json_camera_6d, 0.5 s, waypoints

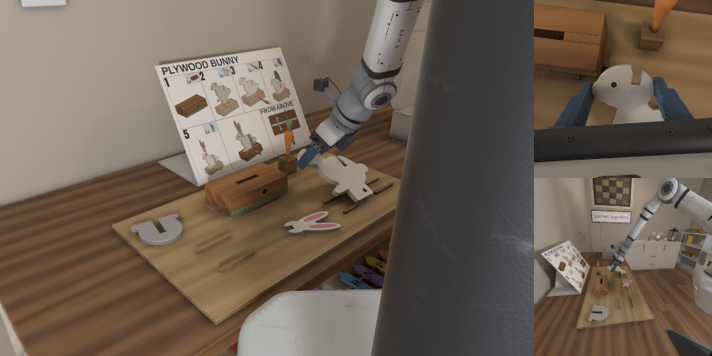R 100 -48 947, -46 57 69, 57 -40 71, 68. Camera 473, 1 -89 -45
{"arm": {"position": [0.100, -0.048, 0.947], "rotation": [-0.678, -0.721, 0.142, 0.575, -0.401, 0.713], "gripper": 0.068}}

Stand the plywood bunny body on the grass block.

{"arm": {"position": [0.124, -0.085, 0.907], "rotation": [-0.339, -0.899, -0.278, 0.619, -0.436, 0.653], "gripper": 0.059}}
